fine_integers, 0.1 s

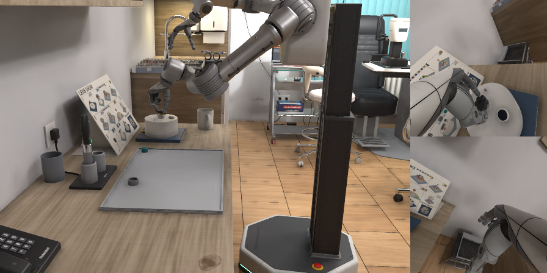R 634 -296 379, 0 0 -100, 100 -8 0, 104, tips 9 -10 133, 25 112 135, 7 113 135, -11 113 131. L 654 33 127, 0 -2 -100, -84 54 -2, 24, tips 14 -23 133, 16 -79 135, 7 -47 80, -11 -44 71. Base. Camera 117 1794 574, 18 -94 -30, -98 -19 1
63356,-29627,37942,23120,21264,32,10370,876,-998,13307,2488,11225,13492,651,11268,13534,-1136,11308,13135,65380,3315,12719,15075,-27485,335,2400,1402,-2250,13349,1614,-7883,13518,694,-4658,7983,-1050,-4362,7112,0,0,0

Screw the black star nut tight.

63353,-29640,37936,23110,21253,23,10370,877,-993,13308,2491,11222,13493,654,11266,13535,-1140,11305,13136,65432,3238,12682,21829,-22809,380,2155,1402,-2450,13399,1614,-7583,13518,690,-4671,7976,-1049,-4374,7054,5,15,4
